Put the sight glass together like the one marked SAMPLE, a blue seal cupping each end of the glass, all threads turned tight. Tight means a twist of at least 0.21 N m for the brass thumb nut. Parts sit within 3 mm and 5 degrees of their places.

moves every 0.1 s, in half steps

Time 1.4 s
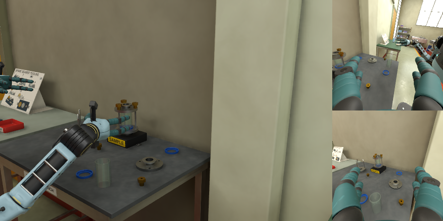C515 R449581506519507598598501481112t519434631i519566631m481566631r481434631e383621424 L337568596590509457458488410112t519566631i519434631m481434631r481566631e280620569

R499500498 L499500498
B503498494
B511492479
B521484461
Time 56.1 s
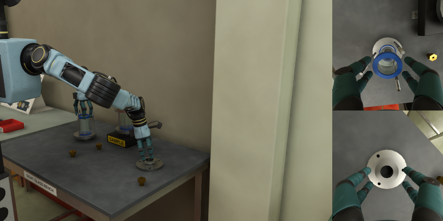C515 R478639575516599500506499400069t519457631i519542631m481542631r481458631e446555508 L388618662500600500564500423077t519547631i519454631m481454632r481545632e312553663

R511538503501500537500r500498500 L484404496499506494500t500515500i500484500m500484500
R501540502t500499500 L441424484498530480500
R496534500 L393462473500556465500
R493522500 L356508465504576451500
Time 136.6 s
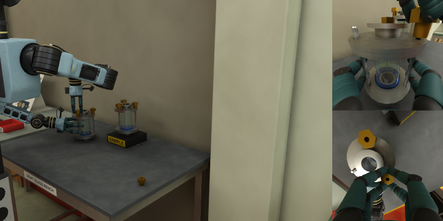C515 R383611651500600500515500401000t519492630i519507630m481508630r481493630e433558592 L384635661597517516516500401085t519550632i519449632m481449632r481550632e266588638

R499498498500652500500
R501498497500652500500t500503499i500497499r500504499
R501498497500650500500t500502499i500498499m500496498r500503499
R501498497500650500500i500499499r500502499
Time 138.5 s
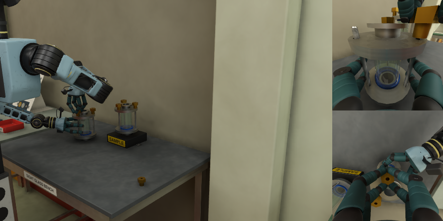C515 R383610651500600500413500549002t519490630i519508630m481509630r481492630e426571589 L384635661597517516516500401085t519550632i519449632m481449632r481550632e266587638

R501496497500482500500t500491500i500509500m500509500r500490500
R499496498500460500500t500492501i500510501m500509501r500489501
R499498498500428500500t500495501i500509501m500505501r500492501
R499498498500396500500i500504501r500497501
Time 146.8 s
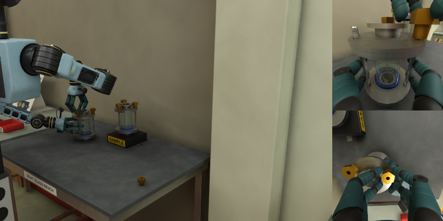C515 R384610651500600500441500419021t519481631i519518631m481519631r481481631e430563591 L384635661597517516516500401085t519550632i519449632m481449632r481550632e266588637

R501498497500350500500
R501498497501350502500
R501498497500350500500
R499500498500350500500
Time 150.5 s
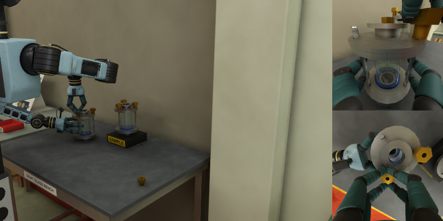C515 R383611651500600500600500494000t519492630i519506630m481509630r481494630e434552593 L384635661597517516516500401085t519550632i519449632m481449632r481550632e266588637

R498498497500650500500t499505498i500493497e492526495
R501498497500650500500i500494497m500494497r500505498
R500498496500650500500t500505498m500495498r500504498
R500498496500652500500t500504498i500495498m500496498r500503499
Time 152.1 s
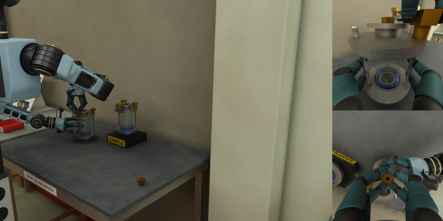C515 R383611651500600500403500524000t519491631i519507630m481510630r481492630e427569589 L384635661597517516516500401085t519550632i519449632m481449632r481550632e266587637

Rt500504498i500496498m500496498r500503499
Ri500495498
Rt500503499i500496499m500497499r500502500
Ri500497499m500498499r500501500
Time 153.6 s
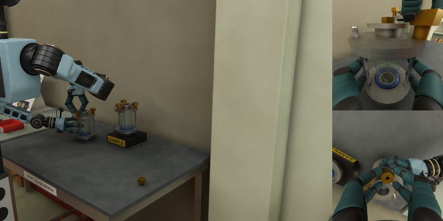C515 R383610651500600500400500500023t518481631i519520631m481519631r481481631e428567590 L384635661597517516516500401085t519550632i519449632m481449632r481550632e266587637

R501500497500360500500
R499498498500358500500
R501498497500358500500
R498498497500358500500
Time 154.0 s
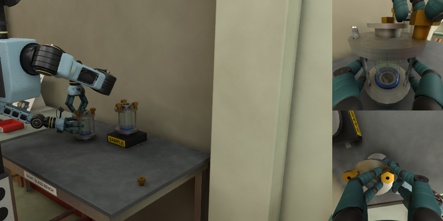C515 R383610651500600500429500430022t518481631i519519631m481519631r481482631e430563591 L384635661597517516516500401085t519550632i519449632m481449632r481550632e266587637

R500498496500358500500
R501498497500358500500
R501498497500358500500
R501498497501358502500
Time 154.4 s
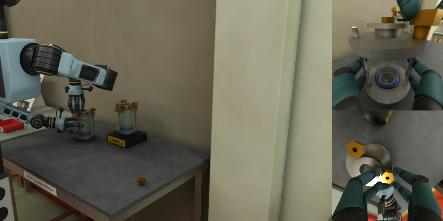C515 R383610651500600500500500400022t518481631i519519631m481519631r481482631e432558592 L384635661597517516516500401085t519550632i519449632m481449632r481550632e266587637

R501500497501356502500
R499500498501356502500e504488502
R499498498500358500500
R499498498500358500500
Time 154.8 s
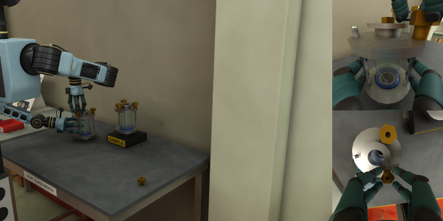C515 R383610651500600500571500430022t518481631i519519631m481519631r481482631e433556592 L384635661597517516516500401085t519550632i519449632m481449632r481550632e266587637

R498498497500358500500
R500498496500358500500
R501498497501358502500
R501498497501358502500
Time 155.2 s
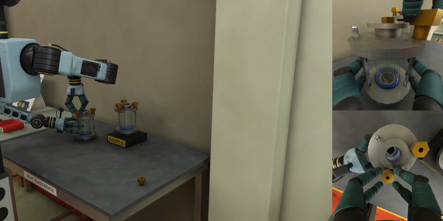C515 R383610651500600500600500501022t518481631i519519631m481519631r481482631e434552593 L384635661597517516516500401085t519550632i519449632m481449632r481550632e266588637

R501498497501380502500
R501500497500422500500
hold
hold
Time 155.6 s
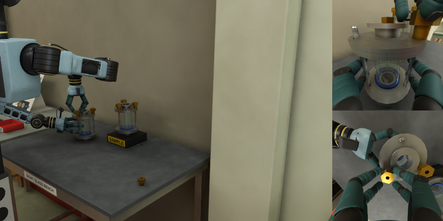C515 R384610651500600500586500551022t518481631i519519631m481519631r481482631e434551593 L384635661597517516516500401085t519550632i519449632m481449632r481550632e266588637

hold
hold
Rt500505500i500495500m500495500r500505500
R499500498
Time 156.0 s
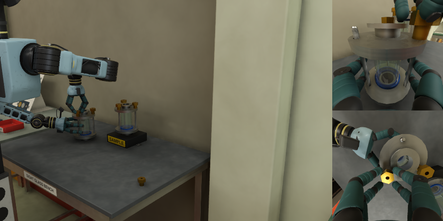C515 R384610651500600500585500552018t518484631i519517631m481517631r481483631e434551593 L384635661597517516516500401085t519550632i519449632m481449632r481550632e266588637

R499500498502504499500t500506500i500495500m500495500
R499500498502508499500t500506500i500495500m500495500r500505500
R498500497500528500500i500495500m500495500r500505500
R498500497500554500500t500504498i500494498m500494498r500506498
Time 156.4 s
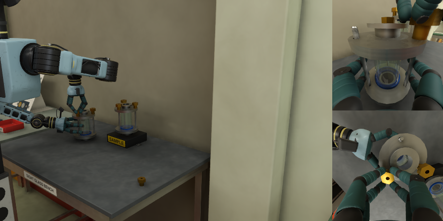C515 R383610651500600500589500545006t518489632i519512631m481511631r481489631e434551593 L384635661597517516516500401085t519550632i519449632m481449632r481550632e266588637

R499500498500590500500t500508496i500488495m500488495r500512495
R499500498500618500500t500511494i500483492m500483491r500516492
R499498498500638500500m500484492
R499496498500646500500t500509496i500488494m500484492
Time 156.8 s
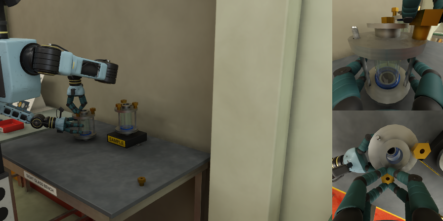C515 R383611651500600500599500483000t519492629i519506629m481508630r481494629e434553593 L384635661597517516516500401085t519550632i519449632m481449632r481550632e266588637

R499496498502650499500t500510496i500488494m500484492
R499496498502650499500
R499496498502650499500i500487494r500512494
R499496498500650500500e492526495
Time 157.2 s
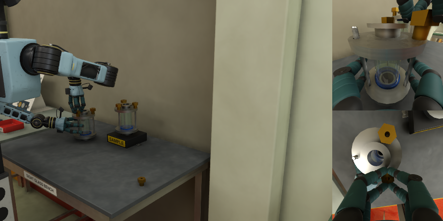C515 R383611651500600500554500416000t519493629i519507629m481507630r481494629e433556592 L384635661597517516516500401085t519550632i519449632m481449632r481550632e266587638

R499496498500650500500t499508496i500488494m500486493r500511495
R499496498500650500500t499507497i500490495m500487494r500509496
R499496498500650500500t499506498i500491496m500488495r500508497
R498496497500650500500t499505498i500492496m500489495r500507497
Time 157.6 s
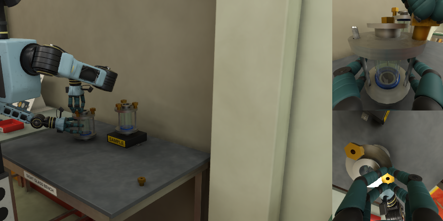C515 R383611651500600500474500403000t519493630i519507629m481508630r481494629e432560592 L384635661597517516516500401085t519550632i519449632m481449632r481550632e265588638

R498496497500650500500t499505498i500493497m500490496r500506498
R499496498500650500500t499504498i500495497m500492496r500504498
R499496498500650500500t499503499i500497498m500494497r500503499
R499496498500650500500t499502499i500498499m500495497r500501499e483532494
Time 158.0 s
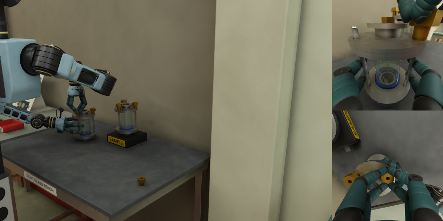C515 R383611651500600500411500454000t519492630i519508630m481508630r481493630e430564591 L384635661597517516516500401085t519550632i519449632m481449632r481550632e265588638

R498496497500644500500
R499498498500632500500t500502499m500495498
R499498498500594500500t500503498i500496498m500494497r500503499
R499496498500554500500t500505498i500495498m500492497r500505498
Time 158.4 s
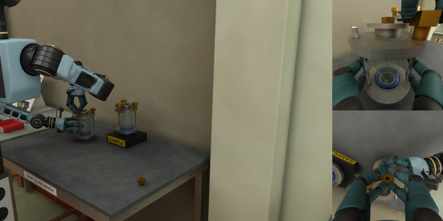C515 R383611651500600500402500519000t519492630i519507630m481508630r481493629e428569589 L384635661597517516516500401085t519550632i519449632m481449632r481550632e265588638

Rt499505498i501494497m501491496r501506498
Rt499507497i501492496m501489495r501508496
Rt499506497
Rt499506498i501492497m501490496r501508497
Rt500503499i500496499m500495498r500504499
Rt500499500i500501500m500501500r500499500
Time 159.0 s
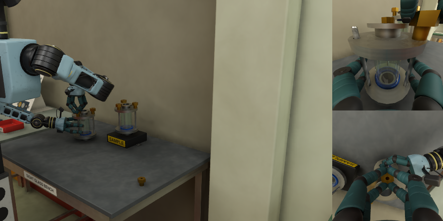C515 R383611651500600500403500524000t519492630i519507630m481508630r481492630e427569589 L384635661597517516516500401085t519550632i519449632m481449632r481550632e265588638

Rt500498500i500502500m500502500r500498500
Rt500496500i500504500m500504500r500496500
Rt500489500i500511500m500511500r500489500
Rt499487500i500514500m500513500r500486500
Ri500513501m500509501r500489501
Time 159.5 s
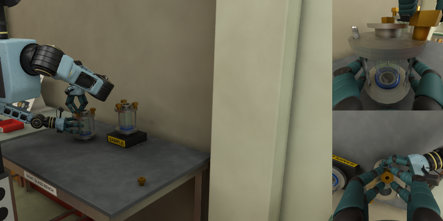C515 R383610651500600500403500524018t519482630i519516630m481516630r481484630e427569590 L384635661597517516516500401085t519550632i519449632m481449632r481550632e266588638

Rt499497501i500506501r500495501
Ri500501501r500499501
hold
R500488496
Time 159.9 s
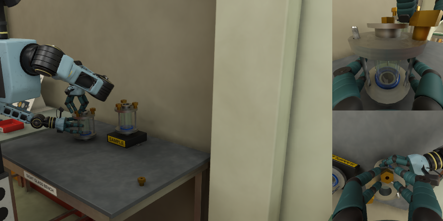C515 R383610651500600500403500524027t518479631i519522631m481521631r481479631e427569590 L384635661597517516516500401085t519550632i519449632m481449632r481550632e266588638

R501470497
R514452489500496500500e524464505
R541442475499492498500e554438493
R572452453497480495500e582424470
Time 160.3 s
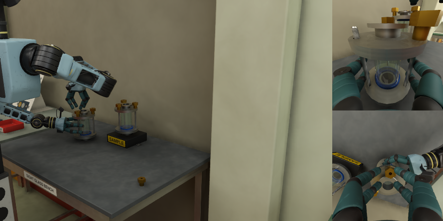C515 R386603649500600500402500522026t518479631i519521631m481521631r481479631e430565590 L384635661597517516516500401085t519550632i519449632m481449632r481550632e266588638

R602474428494468490500e592436443
R617500407492454486500e589456419
R621520394488446484500
R617532384485442483500
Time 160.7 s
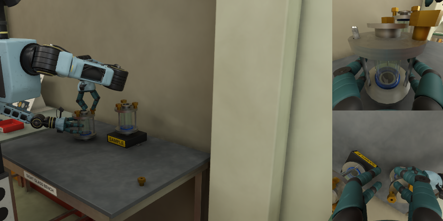C515 R405603636508600498400508497026t518479631i519521631m481521631r481479631e445556578 L384635661597517516516500401085t519550632i519449632m481449632r481550632e266588638

R611538378483440482500
R605542375481440483500
R601544373479440484500
R597544370477440485500
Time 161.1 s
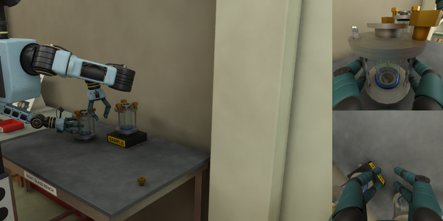C515 R422610616518598493408515464026t518479631i519521631m481521631r481479631e455554559 L384635661597517516516500401085t519550632i519449632m481449632r481550632e266587638

R595544367476440487500
R590544363476440487500
R587544360474440488500
R581544359471442487500
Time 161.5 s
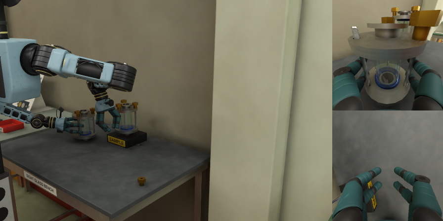C515 R437617595528595489426514434026t518479631i519521631m481521631r481479631e458549538 L384635661597517516516500401085t519550632i519449632m481449632r481550632e266587638

R580542360471442487500
R577542359470444488500
R574542358469444491500
R572540355469446491500
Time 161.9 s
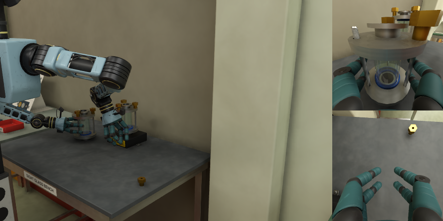C515 R450624573538591484451505413026t518479631i519521631m481521631r481479631e455542519 L384635661597517516516500401085t519550632i519449632m481449632r481550632e266587638

R568540352467446492500
R566538352467450492500
R563538351470454492500
R556532362475466494500
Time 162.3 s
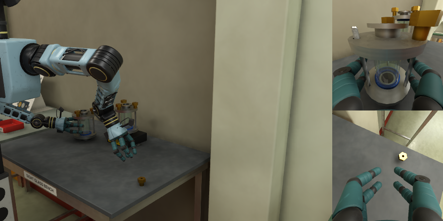C515 R461631549547586480476491403026t518479631i519521631m481521631r481479631e449533506 L384635661597517516516500401085t519549632i519449632m481449632r481550632e266587638

R546526382484478496500
R531518414
R516510449
hold
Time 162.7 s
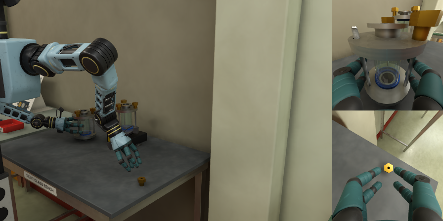C515 R467634536549585479483486402026t518479631i519521631m481521631r481479631e445526502 L384635661597517516516500401084t519549632i519449632m481449632r481550632e266587638

R501500490500500500500
hold
hold
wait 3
R497498502
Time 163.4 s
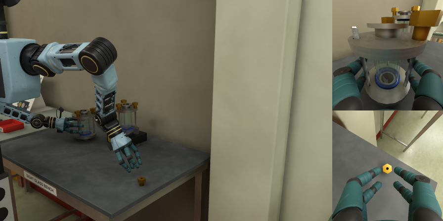C515 R467634535549585479483486402026t518479631i519521631m481521631r481479631e445526501 L384635661597517516516500401084t519549632i519449632m481449632r481550632e266587638

hold
hold
R497500499
hold
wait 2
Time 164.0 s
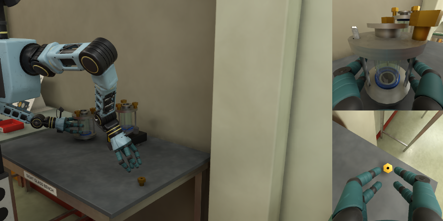C515 R467634536549585479483486402026t518479631i519521631m481521631r481479631e445526501 L384635661597517516516500401084t519549632i519449632m481449632r481550632e266587638

R509504492505500513500
R520508486510500529500
R529514483518500545500e475470478
R533516481524500556500
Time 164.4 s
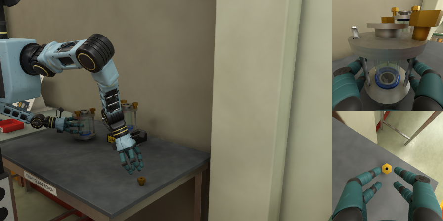C515 R469636534534592483485488402026t518479631i519521631m481521631r481479631e443523500 L384635661597517516516500401084t519549632i519449632m481449632r481550632e266587638

R535520484529502560500
R533522490530502559500
R528530497525502546500
R519536500520500530500
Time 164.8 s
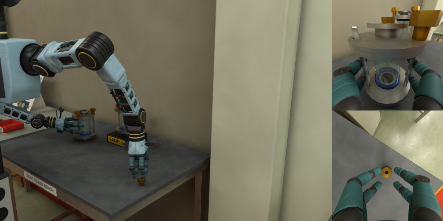C515 R474641532505600497486497401026t518479631i519521631m481521631r481479631e443522500 L384635661597517516516500401084t519549632i519449632m481449632r481550632e266588638

R507538500
R501534497
R499522498501500502500
hold
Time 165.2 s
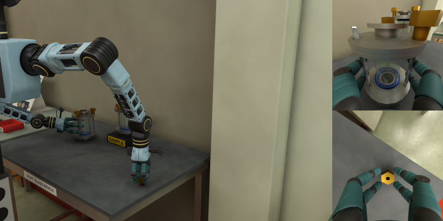C515 R474646533500600500487500401026t518479631i519521631m481521631r481479631e446526502 L384635661597517516516500401084t519549632i519449632m481449632r481550632e266588638

hold
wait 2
Rt500506500i500495500m500495500r500505500
hold
Rt500506500i500495500m500495500r500505500
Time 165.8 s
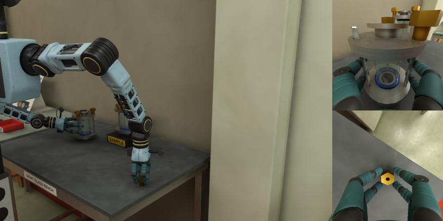C515 R474646533500600500486500401019t518483631i519518631m481518631r481482631e446526503 L384635661597517516516500401084t519549632i519449632m481449632r481550632e266588638

Rt500506500i500495500m500495500r500505500
Rt500506500i500495500m500495500r500505500
Rt500506500i500495500m500495500r500505500
Rt500506500i500495500m500495500r500505500
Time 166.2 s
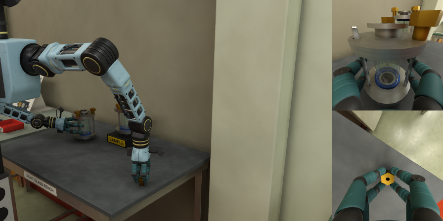C515 R474646533500600500486500401007t518490632i519513631m481512631r481487631e446526503 L384635661597517516516500401084t519549632i519449632m481449632r481550632e266588638

Rt500506500i500495500m500495500r500505500
Ri500495500m500494500r500505500
Ri500499500m500494500r500505500
Rt500504498i500497498m500496498r500503498
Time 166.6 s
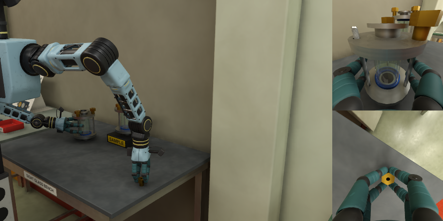C515 R474646532500600500486500401000t518493632i519510632m481510632r481491632e446526503 L384635661597517516516500401084t519549632i519449632m481449632r481550632e266588638

Rt500507496i500492496m500492495r500507496
Rt500510495i500487494m500487493r500512494
Rt500510495i500486494m500486493r500513494
R496488500
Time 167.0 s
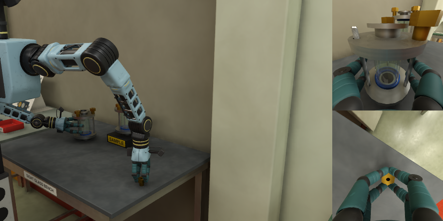C515 R474646532500600500486500401000t519497630i519508631m481508631r481493630e446526503 L384635661597517516516500401084t519549632i519449632m481449632r481550632e266588638

R493470504
R483450522500492500500r500511495
R464438549500482500500
R443432580500462500500
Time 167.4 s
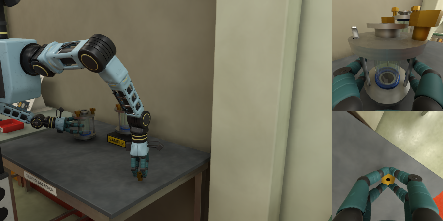C515 R472640535500600500490500401000t519497630i519508631m481508631r481493630e444523501 L384635661597517516516500401084t519549632i519449632m481449632r481549632e266588638

R428432606500438500500
R416434622500416500500
R411438628501400502500
R408442631501392502500
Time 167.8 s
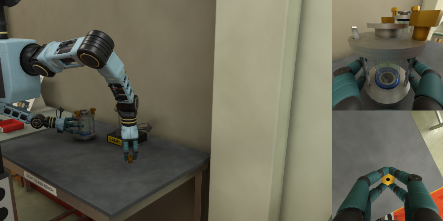C515 R460630553500600499529499404000t519497630i519508630m481508631r481493630e444521501 L384635661597517516516500401084t519549632i519449632m481449632r481550632e266588638

R406446632501390502500
R407448634501390502500
R407448634501390502500
R407450634501390502500
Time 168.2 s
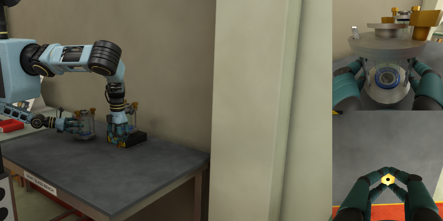C515 R445621575500600499579500439000t519497630i519508630m481508631r481493630e450530508 L384635661597517516516500401084t519549632i519449632m481449632r481550632e266588638

R407452634502390499500
R406452635503390501500e537600625
R406454635503390501500e526592645
R406454635502388499500e514578661
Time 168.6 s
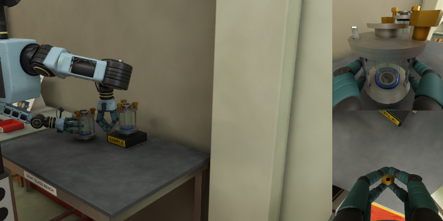C515 R431614597500600500600500496000t519497630i519508630m481508631r481493630e456546526 L384635661597517516516500401084t519549632i519449632m481449632r481550632e266588638

R406456635502388499500
R404458636502388499500
R404458636501390502500
R404460636501390502500
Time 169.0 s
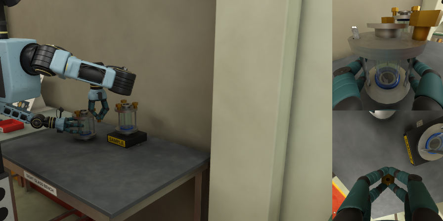C515 R416607619500600499584500555000t519497630i519508630m481508631r481493630e455556554 L384635661597517516516500401084t519549632i519449632m481449632r481550632e266587638

R404462636501390502500
R404464636503390501500
R404468636503390501500
R402470637503392501500
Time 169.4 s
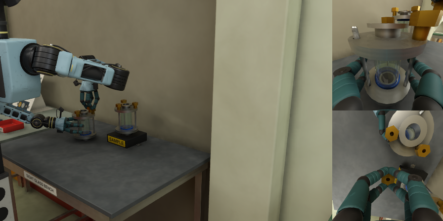C515 R401602641500600499537501593000t519497630i519508630m481508631r481493630e445555580 L384635661597517516516500401084t519549632i519449632m481449632r481550632e266588638

R402476637503396501500
R409484629503412501500
R419496614504436500500
R438510591504460500500
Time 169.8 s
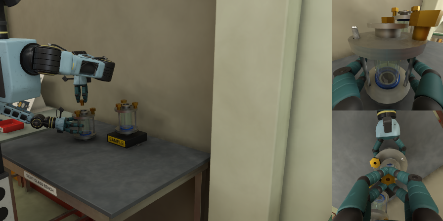C515 R386599663500600498486502599000t519497630i519508630m481508631r481493630e427550599 L384635661597517516516500401084t519549632i519449632m481449632r481550632e266588637

R456522563
R474530539505492501500
R488534519
R497530507
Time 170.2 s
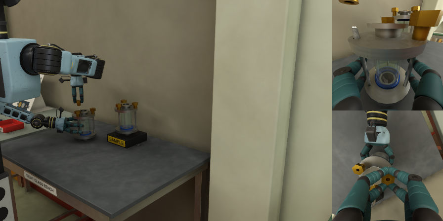C515 R380603671500600499477501597000t519497630i519508630m481508631r481493630e417549604 L384635661597517516516500401084t519549632i519449632m481449632r481550632e266588637

R500520500503500501500
hold
hold
hold
